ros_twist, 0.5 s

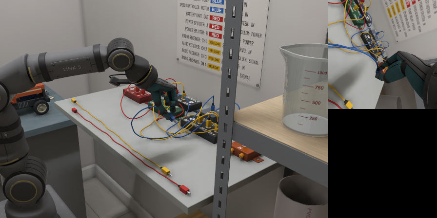R 405 -182 129, 10 -29 -95, 99 9 7, 0, tips 12 30 104, 15 49 106, 5 37 54. Base. Camera -134 -864 511, 56 73 -39, 80 -61 0

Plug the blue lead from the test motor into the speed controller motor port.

twist: {linear: {x: 0.106, y: 0.233, z: 0.004}, angular: {x: 0.62, y: 0.01, z: -0.11}}
gripper: {position: 0.000}
thumb: {thumb_x: 0.002, thumb_y: 0.001, thumb_z: 0.001}
index: {index_x: 0.000, index_y: 0.000, index_z: 0.000}
middle: {middle_x: 0.000, middle_y: 0.001, middle_z: -0.003}
cmd_vel: {linear: {x: 0.000, y: 0.000}, angular: {z: 0.000}}
